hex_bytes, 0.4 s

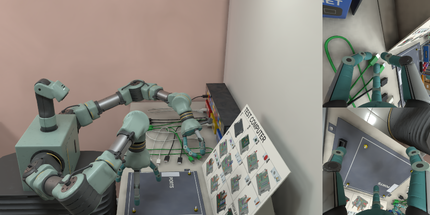R -81 722 959, 0 100 0, -2 0 100, 142, tips 0 -82 147, 71 41 147, -71 41 147. L 163 777 1261, 31 71 -64, 31 -71 -64, 25, tips 0 21 147, 18 -10 147, -18 -9 146. Base. Camera 805, 0 41 91, 100 0 0

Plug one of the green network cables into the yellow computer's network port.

8018047FF8008008000008008008008008008008008008007FA77C85E6757F47FBE7C8007B77E57A88347D98508377DF800800800
